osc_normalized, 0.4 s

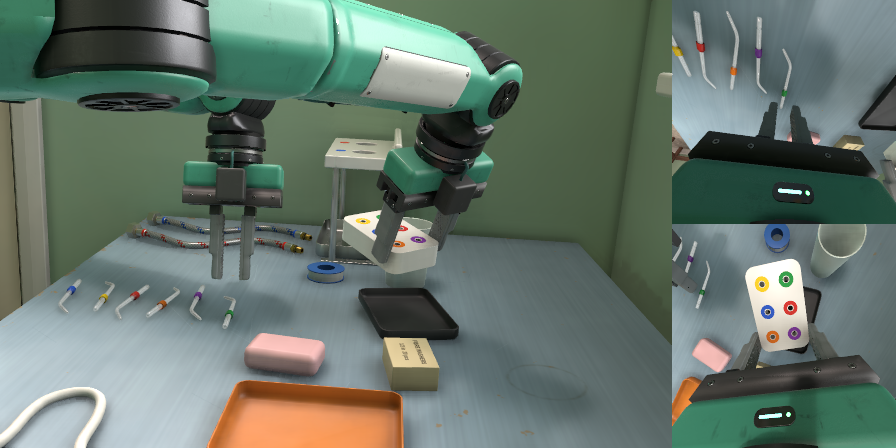R 807 -248 103, 6 43 -90, 100 -1 6, 67. L 646 -126 59, -13 -22 -97, 85 -52 0, 20. Camera 300 -861 322, 54 81 -24, 84 -54 5

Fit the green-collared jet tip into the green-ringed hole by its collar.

[0.000, -0.001, 0.000, 0.000, 0.000, 0.000, -0.04, -0.004, -0.008, -0.038, -0.001, -0.002, -0.012, 0.63]
